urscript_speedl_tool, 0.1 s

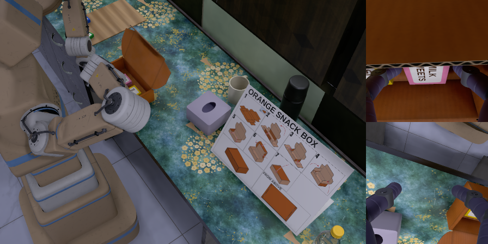R -190 1046 792, 9 99 11, -79 1 61, 63, tips 0 -40 146, 0 39 147. L -267 1181 1097, 39 88 28, -59 0 81, 64, tips 0 41 146, 0 -40 147. Base. Camera 2006, 0 80 60, 100 0 0

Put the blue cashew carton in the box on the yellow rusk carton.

speedl(in_tool([0.000, 0.000, 0.000, 0.00, 0.00, 0.00]), a=5) # right
rq_move(127) # right
set_thumb([0.000, 0.000, 0.000]) # right
set_index([0.000, 0.000, 0.000]) # right
speedl(in_tool([-0.009, 0.000, -0.107, 0.00, 0.00, 0.00]), a=5) # left
rq_move(123) # left
set_thumb([0.000, 0.000, 0.000]) # left
set_index([0.000, 0.000, 0.000]) # left
set_base([0.000, 0.000, 0.00])
